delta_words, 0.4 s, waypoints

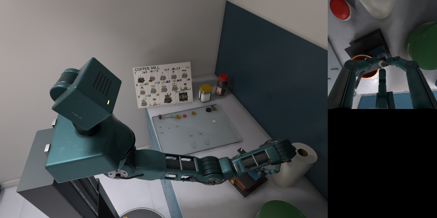R 416 816 467, 0 100 0, -37 0 -93, 25, tips 0 -21 152, 17 10 152, -18 10 152. Base. Camera 991, -3 68 73, 100 4 0

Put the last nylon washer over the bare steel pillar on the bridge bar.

R up 6 tipaway 0 open 4t500499501i502502501m499500500 B500500500
